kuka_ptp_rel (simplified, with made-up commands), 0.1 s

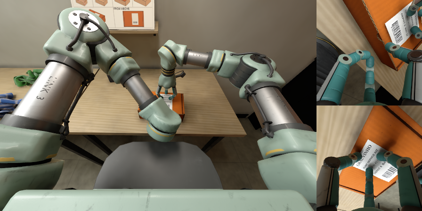R joints 92 17 -90 87 -124 109 40, 529 -45 92, 2 0 -100, -100 8 -2, 35, tips 0 -26 147, 22 13 147, -22 13 146. L joints 110 -3 -115 136 -149 97 109, 373 -28 76, 55 -6 -84, 83 -9 55, 22, tips 0 45 147, 6 -2 144, -7 -2 145. Torso joints 268. Base. Head 0 50. Camera 100 -1 519, 64 0 -77, 0 -100 0

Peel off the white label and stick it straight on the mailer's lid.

R: GRIP(40.6)
L: PTP_REL {A1 -0.95, A2 -1.01, A3 -2.01, A4 -0.40, A5 -2.46, A6 0.37, A7 1.40}
L: GRIP(7.1)
